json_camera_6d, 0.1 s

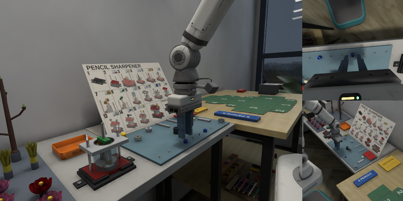R 105 98 545, 4 98 19, -71 16 -68, 27. Camera 245, -5 -98 -19
{"arm": {"position": [0.105, 0.098, 0.545], "rotation": [0.700, 0.107, -0.706, -0.713, 0.164, -0.682], "gripper": 0.027}}

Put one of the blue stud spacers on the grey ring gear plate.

{"arm": {"position": [0.106, 0.107, 0.546], "rotation": [0.700, 0.107, -0.706, -0.713, 0.164, -0.682], "gripper": 0.027}}
